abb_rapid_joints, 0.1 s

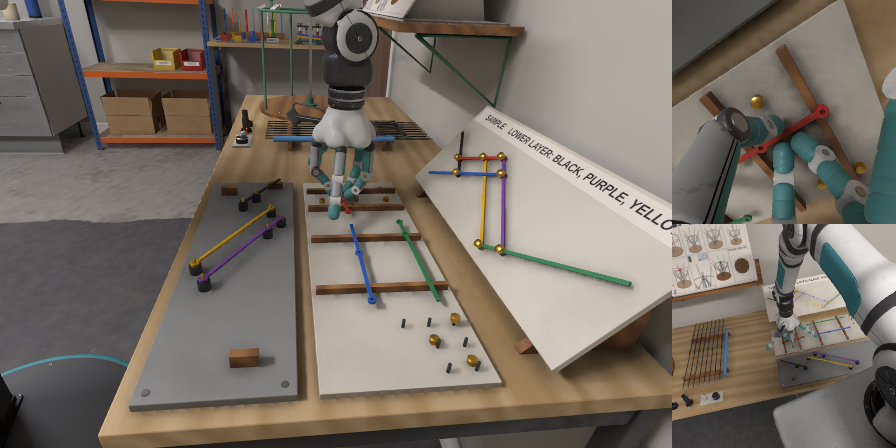R joints -2 63 84 0 33 8, 644 19 23, 0 0 -100, 99 -11 0, 12, tips 0 -14 146, 113 -37 129, 9 11 147, -8 11 147, -112 -37 130. Torso joints 734. Camera 425 -589 320, 29 82 -49, 95 -31 4
MoveAbsJ [-1.7,63.4,84.1,0.5,32.5,7.8], vmax, fine, tool0;
g_MoveTo 12.0;
Set_thumb [0.0,-14.1,146.5];
Set_index [112.5,-36.9,129.4];
Set_middle [8.6,11.3,147.0];
Set_ring [-8.2,11.1,146.8];
Set_little [-112.3,-36.6,129.7];
Set_torso [733.7];

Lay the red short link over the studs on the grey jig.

MoveAbsJ [-1.7,64.1,83.8,0.5,32.1,7.8], vmax, fine, tool0;
g_MoveTo 12.2;
Set_thumb [0.0,-14.2,146.5];
Set_index [112.8,-37.0,129.2];
Set_middle [8.6,11.4,146.9];
Set_ring [-8.7,10.6,146.8];
Set_little [-112.2,-36.8,129.7];
